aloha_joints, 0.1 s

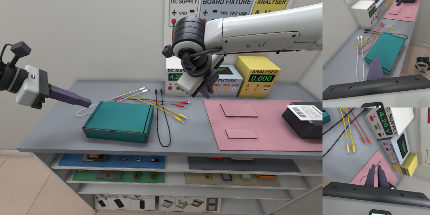R joints 114 23 -108 97 -102 97 33, 552 -192 986, 41 -44 -80, 46 -66 60, 11. L joints 54 55 -34 98 -87 78 -32, 546 222 968, 35 -59 -72, -88 -47 -4, 0. Torso joints 301. Base. Camera 154 -5 1278, 75 -5 -66, -7 -100 0
[0.936, 0.967, -0.593, 1.717, -1.515, 1.356, -0.552, 0.00, 1.989, 0.409, -1.889, 1.699, -1.787, 1.685, 0.579, 0.08, 0.301, 0.000, 0.000, 0.000]

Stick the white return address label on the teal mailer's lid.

[0.970, 0.937, -0.587, 1.619, -1.406, 1.462, -0.729, 0.00, 1.997, 0.422, -1.965, 1.691, -1.849, 1.755, 0.607, 0.09, 0.301, 0.000, 0.000, 0.000]
